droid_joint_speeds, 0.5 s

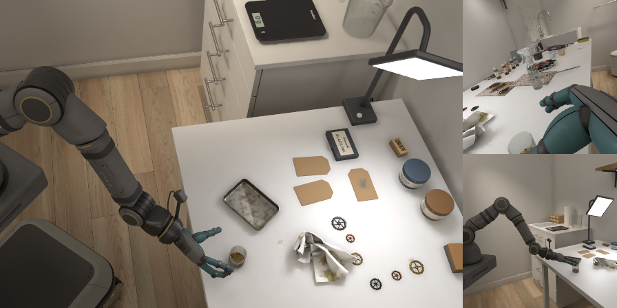R joints 50 49 -22 106 17 -38 81, 250 -555 85, 65 -60 -47, -68 -73 0, 81, tips 13 -10 103, 18 89 104, 3 90 105. Torso joints 497. Camera -162 -711 1147, 51 22 -83, 53 -84 10

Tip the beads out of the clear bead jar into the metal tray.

[0.01, 0.13, 0.02, -0.10, 0.06, -0.02, 0.00, 0.02, 0.000, 0.010, 0.002, 0.000, -0.010, 0.002, 0.000, -0.010, 0.000, 0.000]
